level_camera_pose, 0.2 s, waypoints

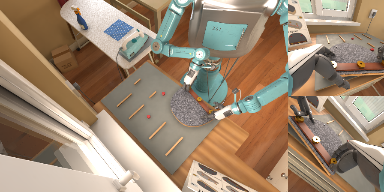R 160 976 564, 0 100 -1, -69 0 -72, 19, tips 15 29 124, 24 63 125, 6 63 125. L 255 987 407, -47 72 51, 70 -5 72, 71, tips 15 13 123, 15 -104 124, 5 -43 74. Base. Camera 1043, -11 88 47, 99 12 0
R540744391500600499431500428019t500500500i500500500m500500500 L564747352453572551570495572071t500500500i500500500m500500500 B500500500

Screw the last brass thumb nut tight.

R540744391501600500420500440006t500501500 L564749353453571553570493571072i500498499m501498506
